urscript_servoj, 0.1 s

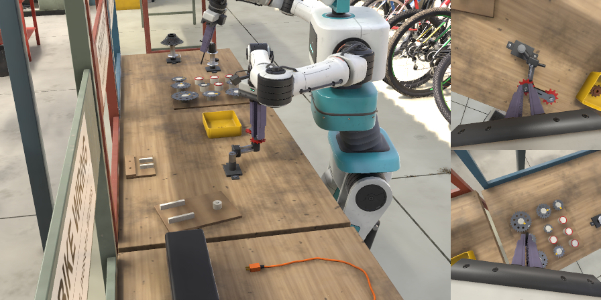R joints 102 68 -84 94 -99 93 -135, 526 -443 215, 32 -13 -94, -35 -94 2, 4. L joints 91 45 -89 132 -88 91 131, 321 147 94, 0 0 -100, 69 -72 0, 15. Torso joints 379. Base. Camera 346 1775 799, 4 -91 -42, -100 -4 -2
servoj([1.7748, 1.1942, -1.4696, 1.6486, -1.7362, 1.6204, -2.3636]) # right
rq_move(247) # right
servoj([1.5939, 0.7803, -1.5563, 2.2987, -1.5417, 1.5860, 2.2820]) # left
rq_move(226) # left
set_torso([0.379])
set_base([0.000, 0.000, 0.0000])

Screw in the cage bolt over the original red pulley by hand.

rq_move(254) # right
servoj([1.5903, 0.7804, -1.5527, 2.2979, -1.5417, 1.5884, 2.4778]) # left
rq_move(255) # left
